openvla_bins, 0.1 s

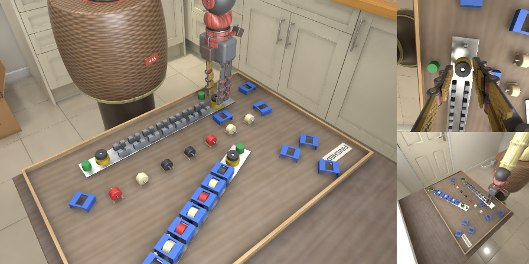R 54 -116 932, 2 74 67, 72 46 -52, 36. Base. Camera 599, -2 -74 -67

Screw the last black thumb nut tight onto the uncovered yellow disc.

128 128 127 127 94 97 70 128 128 128
